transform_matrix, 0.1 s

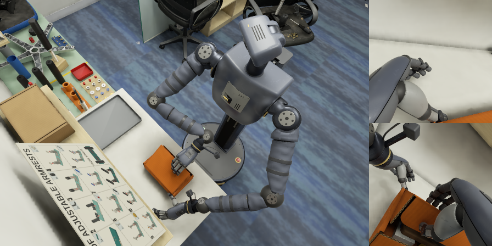R 458 27 870, 44 0 -90, 90 0 44, 40, tips 15 19 124, 21 74 125, 4 75 125, -13 74 122, -28 72 110. L 627 73 797, 10 -78 -61, -99 -8 -7, 90, tips 15 6 124, 21 -99 125, 4 -99 125, -13 -100 122, -28 -99 105. Base. Camera 722 204 2015, -36 -28 -89, -71 70 7
right matrix: 0.003 0.897 0.442 0.458 1.000 -0.004 0.001 0.027 0.003 0.442 -0.897 0.870; gripper: 0.040; thumb: 0.015 0.019 0.124; index: 0.021 0.074 0.125; middle: 0.004 0.075 0.125; ring: -0.013 0.074 0.122; little: -0.028 0.072 0.110
left matrix: -0.007 -0.995 0.104 0.627 -0.618 -0.077 -0.783 0.073 0.786 -0.070 -0.614 0.797; gripper: 0.090; thumb: 0.015 0.006 0.124; index: 0.021 -0.099 0.125; middle: 0.004 -0.099 0.125; ring: -0.013 -0.100 0.122; little: -0.028 -0.099 0.105
base: 0.000 0.000 0.000

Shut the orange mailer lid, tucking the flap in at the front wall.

right matrix: 0.003 0.856 0.518 0.453 1.000 0.000 -0.005 0.027 -0.004 0.518 -0.856 0.853; gripper: 0.026; thumb: 0.015 0.020 0.124; index: 0.021 0.073 0.125; middle: 0.004 0.076 0.125
left matrix: -0.006 -0.995 0.103 0.626 -0.617 -0.077 -0.783 0.072 0.787 -0.068 -0.614 0.797; gripper: 0.094; thumb: 0.016 0.010 0.123; little: -0.027 -0.100 0.105
